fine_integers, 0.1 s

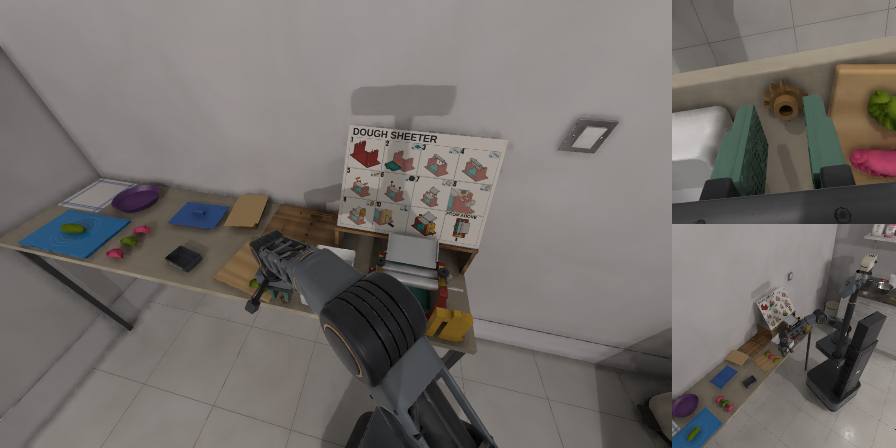R 231 538 50, 0 -1 -100, -35 94 0, 28. Base. Head 33 44. Camera 9 212 669, 60 39 -69, 55 -84 0
23075,53817,4965,5523,-30870,65,2775,0,0,0,5800,7661

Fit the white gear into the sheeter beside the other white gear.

23348,52891,9718,5521,-30866,78,2775,0,1,-1,5795,7661
